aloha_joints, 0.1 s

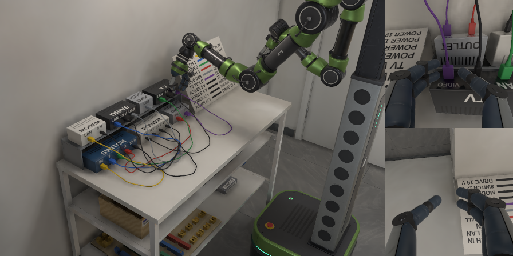R joints -3 -4 129 -42 -97 -94, 498 -277 970, 44 0 -90, -1 100 0, 25, tips 0 -21 146, 12 20 146, -12 21 147. L joints -2 30 80 -35 -96 -102, 674 246 927, 11 -9 -99, 16 98 -7, 30, tips 0 24 146, 12 -24 147, -12 -22 147. Torso joints 642. Base. Camera -380 1650 1764, 49 -71 -51, -81 -58 3
[-0.043, 0.517, 1.393, -0.612, -1.677, -1.782, 0.24, 0.000, 0.024, 0.146, 0.012, -0.024, 0.147, -0.012, -0.022, 0.147, -0.046, -0.068, 2.244, -0.727, -1.701, -1.639, 0.20, 0.000, -0.021, 0.146, 0.012, 0.020, 0.146, -0.012, 0.021, 0.147, 0.642, 0.000, 0.000, 0.000]

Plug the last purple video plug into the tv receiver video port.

[-0.061, 0.343, 1.743, -0.663, -1.795, -1.801, 0.32, 0.000, 0.029, 0.146, 0.012, -0.028, 0.146, -0.012, -0.028, 0.147, -0.047, -0.069, 2.246, -0.727, -1.701, -1.639, 0.20, 0.000, -0.021, 0.146, 0.012, 0.021, 0.147, -0.012, 0.020, 0.147, 0.642, 0.000, 0.000, 0.000]
